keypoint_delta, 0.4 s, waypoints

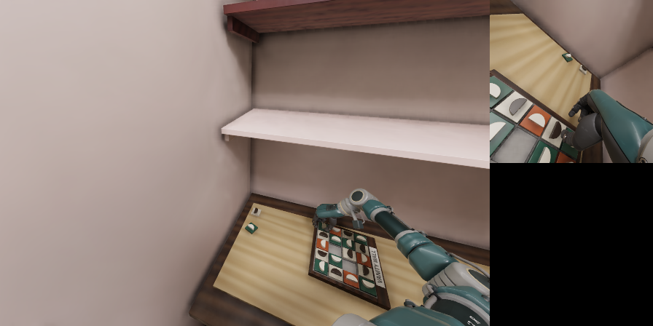R 341 614 496, 3 100 5, -90 0 43, 17, tips 15 25 125, 15 69 126, 7 44 71, -10 40 64, -22 40 57. Base. Camera 692, 0 49 87, 100 0 0

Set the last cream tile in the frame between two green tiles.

R348501566502498525509497518t500500500i500500500m500500503r500500502l501499502 B500500500
